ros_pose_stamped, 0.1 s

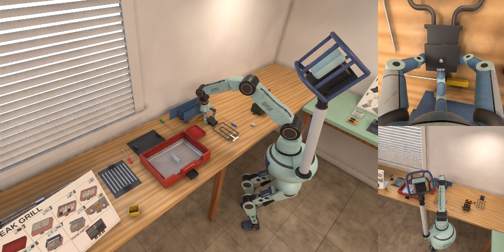R 484 -231 21, -26 -3 -96, 90 35 -26, 39, tips 0 -37 146, 30 23 145, -7 5 141. Base. Camera 471 1176 1103, 9 -76 -64, -99 -15 4
pose: {position: {x: 0.4838, y: -0.2308, z: 0.0210}, orientation: {x: -0.563, y: -0.815, z: 0.087, w: 0.102}}
gripper: {position: 0.0395}
thumb: {thumb_x: 0.0000, thumb_y: -0.0366, thumb_z: 0.1457}
index: {index_x: 0.0300, index_y: 0.0235, index_z: 0.1451}
middle: {middle_x: -0.0072, middle_y: 0.0045, middle_z: 0.1410}
base: {forward: 0.0000, left: 0.0000, turn_left: 0.000}

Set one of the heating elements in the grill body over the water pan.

pose: {position: {x: 0.4839, y: -0.2308, z: 0.0214}, orientation: {x: -0.564, y: -0.815, z: 0.087, w: 0.101}}
gripper: {position: 0.0245}
thumb: {thumb_x: 0.0000, thumb_y: -0.0034, thumb_z: 0.1308}
index: {index_x: -0.0026, index_y: -0.0129, index_z: 0.1212}
middle: {middle_x: 0.0119, middle_y: -0.0054, middle_z: 0.1274}
base: {forward: 0.0001, left: 0.0001, turn_left: 0.000}
